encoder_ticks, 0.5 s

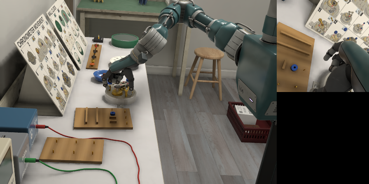R joints 114 63 -117 130 55 -77 89, 485 -208 92, 2 -3 -100, 96 -28 3, 46, tips 15 4 124, 15 85 119, 7 44 74, -10 40 66, -22 39 60. Torso joints 643. Camera 600 920 623, -15 -89 -43, -99 13 8
3346,2760,718,3529,2677,1170,3061,46,15,4,124,15,85,119,7,44,74,-10,40,66,-22,39,60,643

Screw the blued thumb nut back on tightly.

3326,2710,725,3492,2686,1220,3043,33,15,14,109,16,77,107,6,44,74,-10,40,67,-21,39,59,643
